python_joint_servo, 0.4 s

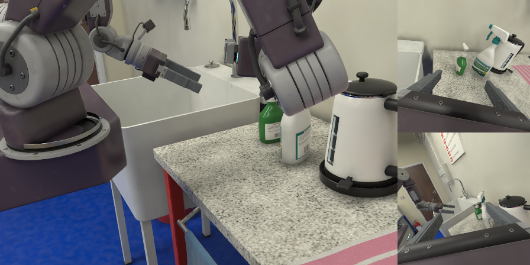R joints 49 38 117 66 94 31, 395 -209 350, 43 89 -11, 88 -45 -14, 110. L joints 38 42 140 119 60 1, 456 244 190, 78 -35 -51, -38 -92 5, 110. Torso joints 721. Camera 31 -773 488, 36 86 -37, 91 -41 -8
right.servo_j([0.858, 0.662, 2.049, 1.156, 1.637, 0.534])
right.gripper.move(0.110)
left.servo_j([0.659, 0.740, 2.438, 2.080, 1.048, 0.017])
left.gripper.move(0.110)
torso.move(0.721)

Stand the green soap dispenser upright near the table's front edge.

right.servo_j([0.858, 0.664, 2.046, 1.155, 1.639, 0.535])
left.servo_j([0.257, 0.769, 2.244, 2.508, 0.753, 0.156])
left.gripper.move(0.096)
